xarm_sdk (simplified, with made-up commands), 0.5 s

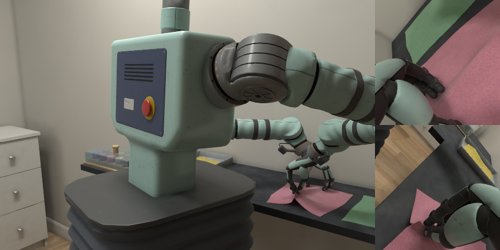R 407 -50 46, 0 0 -100, -22 97 0, 0, tips 13 35 104, 19 43 105, 3 42 104. L 561 -12 12, 0 -1 -100, -31 95 -1, 41, tips 13 -10 104, 18 -63 105, 3 -65 105. Base. Camera -408 -678 429, 55 81 -18, 82 -57 -2
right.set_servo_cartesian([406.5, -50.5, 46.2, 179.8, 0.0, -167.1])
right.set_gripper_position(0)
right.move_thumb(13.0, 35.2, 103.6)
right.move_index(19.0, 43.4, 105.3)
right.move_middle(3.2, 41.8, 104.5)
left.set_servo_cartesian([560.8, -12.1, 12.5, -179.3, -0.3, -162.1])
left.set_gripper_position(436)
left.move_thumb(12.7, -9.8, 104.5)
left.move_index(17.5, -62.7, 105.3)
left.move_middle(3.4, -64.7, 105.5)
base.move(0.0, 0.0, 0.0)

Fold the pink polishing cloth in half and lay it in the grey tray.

right.set_servo_cartesian([407.0, -50.6, 46.0, 179.8, 0.0, -167.1])
right.set_gripper_position(6)
right.move_thumb(13.9, 47.0, 98.7)
right.move_index(17.4, 35.3, 102.0)
right.move_middle(3.6, 39.0, 103.7)
left.set_servo_cartesian([560.7, -13.0, 10.8, -179.2, -0.4, -162.2])
left.set_gripper_position(356)
left.move_thumb(12.6, -10.6, 104.5)
left.move_index(17.5, -53.3, 105.3)
left.move_middle(3.4, -61.7, 105.8)
base.move(0.1, -0.1, 0.0)
